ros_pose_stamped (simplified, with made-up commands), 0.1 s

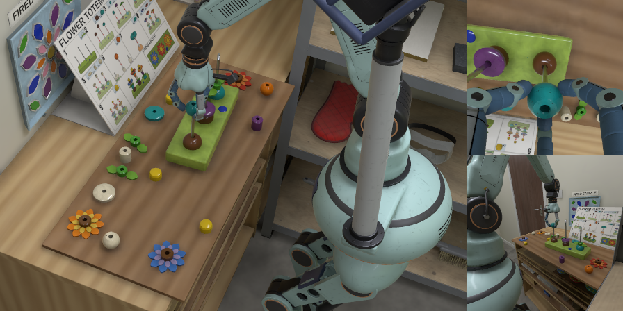R 398 93 180, -1 0 -100, 20 98 0, 34, tips 0 -25 146, 22 12 146, -22 12 146. Base. Camera -184 1170 1378, 26 -62 -74, -88 -47 8
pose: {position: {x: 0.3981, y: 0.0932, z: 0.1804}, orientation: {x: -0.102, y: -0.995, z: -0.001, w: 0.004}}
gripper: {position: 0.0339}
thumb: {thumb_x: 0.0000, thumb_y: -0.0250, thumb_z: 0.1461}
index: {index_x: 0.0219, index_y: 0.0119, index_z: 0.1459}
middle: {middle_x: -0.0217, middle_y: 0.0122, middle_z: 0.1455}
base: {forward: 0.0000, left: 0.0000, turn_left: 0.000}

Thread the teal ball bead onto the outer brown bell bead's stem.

pose: {position: {x: 0.3982, y: 0.0931, z: 0.1524}, orientation: {x: -0.102, y: -0.995, z: 0.003, w: 0.003}}
gripper: {position: 0.0191}
thumb: {thumb_x: 0.0000, thumb_y: -0.0179, thumb_z: 0.1436}
index: {index_x: 0.0125, index_y: 0.0070, index_z: 0.1421}
middle: {middle_x: -0.0137, middle_y: 0.0082, middle_z: 0.1425}
